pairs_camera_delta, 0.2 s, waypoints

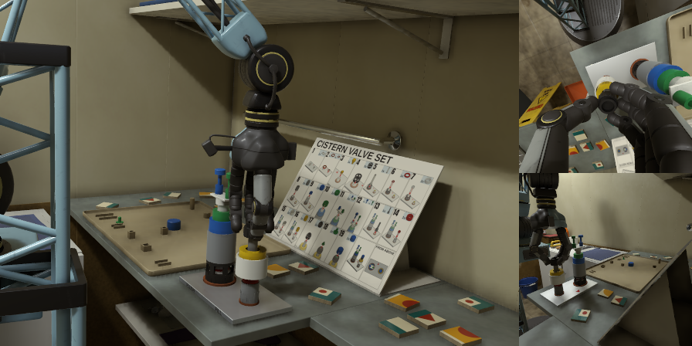R -9 92 994, -7 98 19, -19 -20 96, 31, tips 0 -24 175, 30 15 176, 0 30 178, -30 15 176. Base. Camera 447, 6 -98 -19

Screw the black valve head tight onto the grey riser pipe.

position x=-1 y=+0 z=+1 rotation rx=-2.1 ry=+22.0 rz=+4.0 grip=-15 thumb thumb_x=+0 thumb_y=+8 thumb_z=-2 index index_x=+0 index_y=+1 index_z=+1 middle middle_x=+0 middle_y=-10 middle_z=-2 ring ring_x=+0 ring_y=+1 ring_z=+0 | base forward=+0 left=+0 turn_left=+0.0
